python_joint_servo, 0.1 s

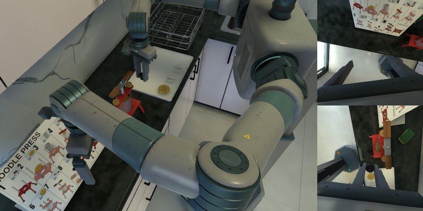R joints 88 21 -82 112 -89 97 -142, 510 -26 1142, -1 0 -100, 81 -59 -1, 29. L joints 124 55 -122 96 -72 86 -145, 600 414 1230, 0 0 -100, 0 -100 0, 128. Torso joints 855. Camera 397 749 1891, 3 -64 -77, -100 -6 0
right.servo_j([1.533, 0.367, -1.432, 1.963, -1.551, 1.700, -2.485])
right.gripper.move(0.029)
left.servo_j([2.171, 0.967, -2.125, 1.677, -1.253, 1.497, -2.536])
left.gripper.move(0.128)
torso.move(0.855)

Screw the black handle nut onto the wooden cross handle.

right.servo_j([1.556, 0.322, -1.430, 1.835, -1.552, 1.706, -2.581])
right.gripper.move(0.025)
